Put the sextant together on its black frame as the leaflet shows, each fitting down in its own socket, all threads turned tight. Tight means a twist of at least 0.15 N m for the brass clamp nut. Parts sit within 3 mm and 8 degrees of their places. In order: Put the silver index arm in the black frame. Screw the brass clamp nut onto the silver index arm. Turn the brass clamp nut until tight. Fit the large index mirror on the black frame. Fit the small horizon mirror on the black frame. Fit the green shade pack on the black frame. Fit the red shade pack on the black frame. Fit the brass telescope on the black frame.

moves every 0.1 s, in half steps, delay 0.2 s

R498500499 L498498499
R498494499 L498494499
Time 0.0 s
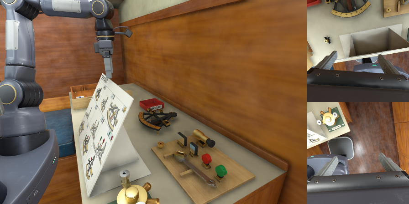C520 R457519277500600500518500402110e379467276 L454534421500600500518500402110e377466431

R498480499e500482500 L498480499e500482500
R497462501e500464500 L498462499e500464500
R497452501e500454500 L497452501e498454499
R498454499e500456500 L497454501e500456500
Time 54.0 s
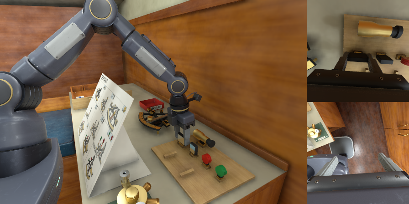C520 R483507241500600500518500402110e404455239 L524595394511599505543500410050e460483394

L498498499501500498490
L498498499501500498490
L497498501500500500500
hold
hold
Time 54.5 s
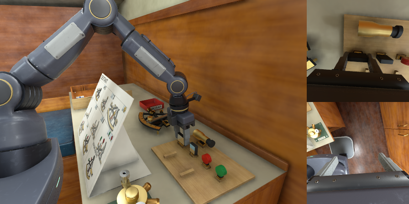C520 R483507241500600500518500402110e404455239 L523595394511599505543500410050e459483394

hold
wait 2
L498482499
L498466506500502500500
L498452533500512500500
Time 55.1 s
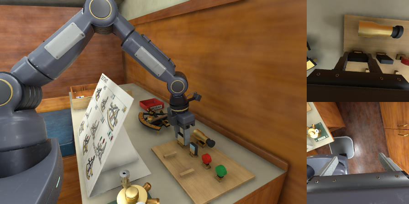C520 R483507241500600500518500402110e404455239 L523594394511599505543500410050e459482394

L496448566500526500500
L495450599500538500500
L495458620500546500500
L493468632500550500500
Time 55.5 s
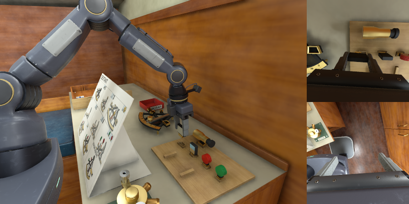C520 R483507241500600500518500402110e404455239 L523585403512599504531500405050e452480402

L493476632500552500500
L493484626500550500500
L494490616500546500500
L494496599502542501500
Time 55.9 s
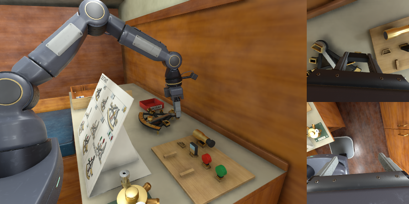C520 R482507241500600500518500402110e404455239 L522579430512599499495500400050e447486416

L495502587502536501500
L495508568502528501500
L496514553502522501500
L497516530501514498500
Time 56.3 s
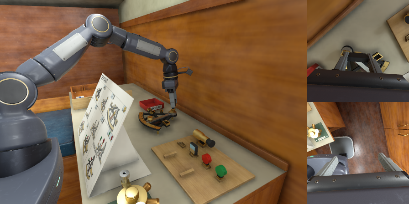C520 R482507241500600500518500402110e404455239 L522578451510599496468500405050e447496423

L500516515500506500500
L501508504
hold
L498496499501500498500
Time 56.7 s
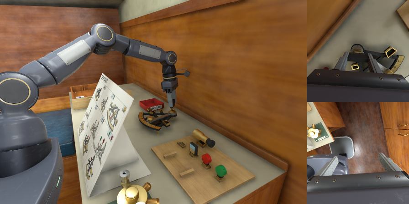C520 R482507241500600500518500402110e404455239 L521582457510599495460500408050e448500425

L496496499
hold
hold
hold
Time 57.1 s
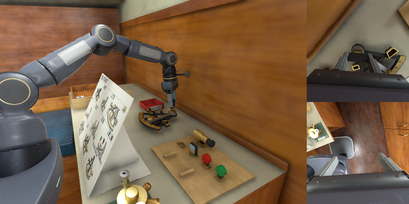C520 R482507241500600500518500402110e404455239 L521582457510599495460500408050e448500425

L499502497
L499506497501500503500
L498508499
L498506499500500500500
L498506499
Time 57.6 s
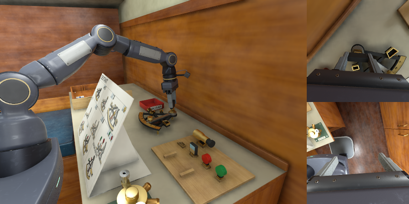C520 R482507241500600500518500402110e404455239 L521583457509599496460500408050e449501425

L499506497
L499508497
L498506499
L498504499
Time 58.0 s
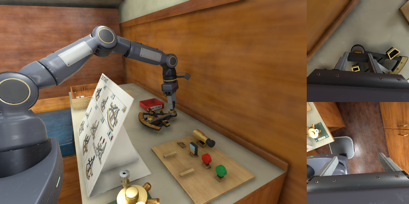C520 R482507241500600500518500402110e404455239 L521585457510599496460500408050e449502425

hold
hold
L498500499500500500513
hold
hold
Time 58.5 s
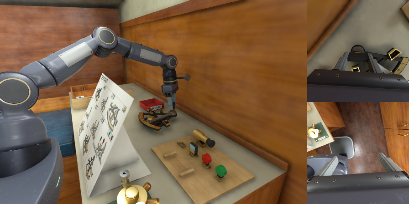C520 R482507241500600500518500402110e404455239 L521586457510599496460500408050e449503426

hold
hold
hold
hold
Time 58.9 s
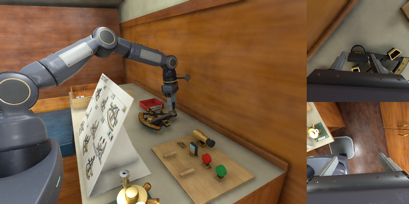C520 R483507241500600500518500402110e404455239 L521586457510599496460500408063e449503426

hold
L499480497
L497460497
L499434491500498500500e489474494
